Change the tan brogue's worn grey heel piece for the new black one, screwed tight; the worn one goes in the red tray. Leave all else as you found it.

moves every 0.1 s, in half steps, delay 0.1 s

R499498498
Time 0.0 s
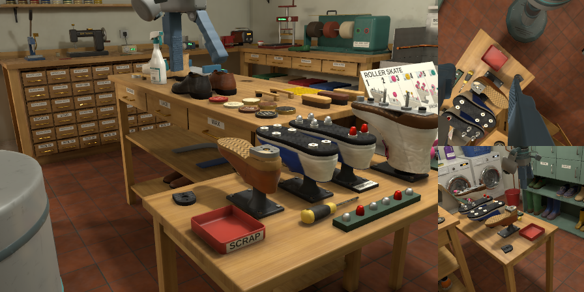C518 R483522450500600499416500554090e431405390

R499502498
R497516499e502518504
R497532499e501536502
R496548497e502550504
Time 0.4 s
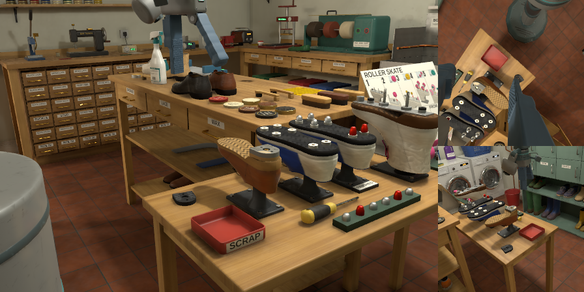C518 R483525450500600499416500554090e431406390

R499554498e506550506
R499550498e505548504
R499546498e502546504
R497540499e501546502
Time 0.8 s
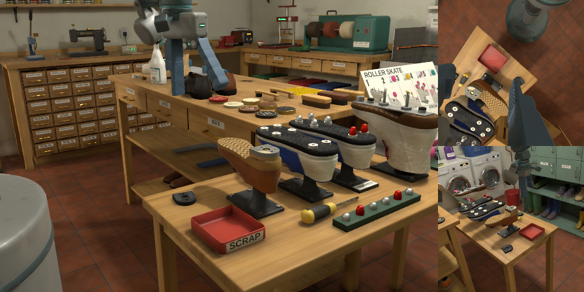C518 R483536450499600499416500554090e432416391

R496540497e501546502
R499536498e500544500
R499526498e498540496
hold
